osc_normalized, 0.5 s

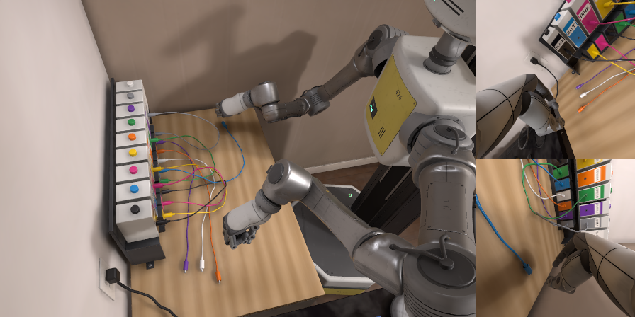R 614 -221 81, 32 -59 -74, 88 47 0, 11, tips 15 31 134, 16 70 136, 7 47 80, -11 44 71. L 538 370 196, -7 25 -97, -96 -27 0, 12, tips 15 -31 134, 16 -70 136, 6 -47 80, -11 -43 71. Base. Camera 568 691 966, -2 -61 -79, -100 -3 4

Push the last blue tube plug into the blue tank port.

[-0.040, 0.026, -0.359, -0.360, -0.173, 0.024, 0.78, 0.000, 0.000, 0.000, 0.000, 0.000, 0.000, 0.000, 0.000, 0.000, 0.000, 0.000, 0.000, 0.000, 0.000, 0.000, 0.000, 0.000, 0.000, 0.78, 0.000, 0.000, 0.000, 0.000, 0.000, 0.000, 0.000, 0.000, 0.000, 0.000, 0.000, 0.000, 0.000, 0.000, 0.000]
